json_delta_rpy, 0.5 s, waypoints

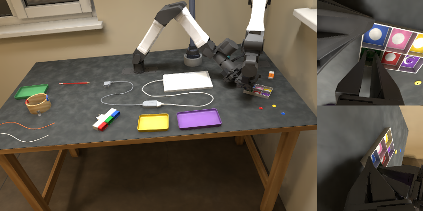R 250 250 802, 57 60 -56, 40 40 83, 0. L 306 236 794, 1 0 -100, 51 86 0, 14. Camera 1277 -73 1474, -79 -9 -61, -5 99 -9

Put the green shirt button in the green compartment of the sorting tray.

{"right": {"position": {"x": 0.0, "y": -0.2, "z": 0.0}, "rotation": {"roll": -0.1, "pitch": 0.0, "yaw": 0.0}}, "left": {"position": {"x": 0.5, "y": 1.1, "z": 0.9}, "rotation": {"roll": 0.2, "pitch": -0.1, "yaw": -0.1}, "grip": 0.26}}
